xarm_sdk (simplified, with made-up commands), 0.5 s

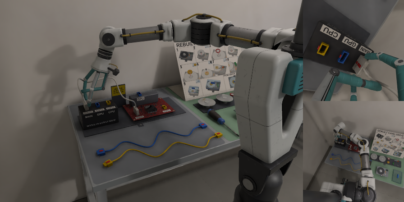R 685 227 115, 5 34 -94, 14 93 35, 70, tips 0 53 155, 31 19 200, -30 18 200. Base. Camera -228 540 607, 73 -50 -47, -57 -82 1
arm.set_servo_cartesian([684.8, 227.0, 115.0, 159.6, 0.1, 171.2])
arm.set_gripper_position(342)
arm.move_thumb(0.0, 53.2, 154.6)
arm.move_index(31.3, 18.6, 200.2)
arm.move_middle(-30.3, 18.0, 199.7)
base.move(0.0, 0.0, 0.0)

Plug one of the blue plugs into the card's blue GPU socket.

arm.set_servo_cartesian([636.2, 204.0, 189.9, 160.4, -0.3, 171.2])
arm.set_gripper_position(341)
arm.move_thumb(0.0, 52.9, 154.7)
arm.move_index(31.0, 18.3, 200.1)
arm.move_middle(-30.5, 18.1, 199.6)
base.move(0.1, -0.2, 0.0)
